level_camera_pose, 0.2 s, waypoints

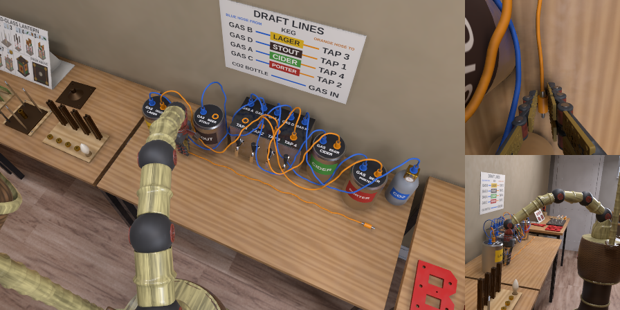R -293 1437 931, -3 100 3, -46 1 -89, 17. Base. Camera 2242, -5 85 53, 100 6 0
R427859483497600503454501411017 B500500500

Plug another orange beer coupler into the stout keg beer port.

R426856481496600503454501411000
